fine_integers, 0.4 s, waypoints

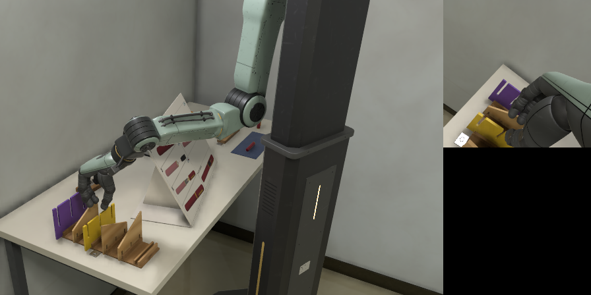R 193 458 128, 3 1 -100, 91 41 3, 18, tips 20 37 149, 31 75 150, 8 75 150, -14 49 80. Base. Camera -762 905 817, 66 -61 -45, -65 -75 6
19333,45827,12797,16957,26219,402,1833,1966,3725,14868,3084,7468,15006,817,7469,15022,-1354,4871,7956,0,0,0

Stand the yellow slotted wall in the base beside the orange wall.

19333,45779,8591,16961,26223,379,1829,1966,3735,14869,3085,7458,15005,815,7463,15025,-1353,4852,7942,-12,0,-4
